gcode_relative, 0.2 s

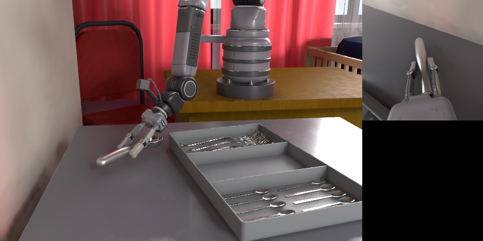R 613 -134 33, 77 -33 -55, -33 -94 11, 23. Camera 1304 245 336, -90 -33 -29, -35 94 -1

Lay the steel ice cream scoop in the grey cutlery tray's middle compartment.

G91 G1 X-0.3 Y1.0 Z27.3 A0.0 B0.0 C0.0 S0.1
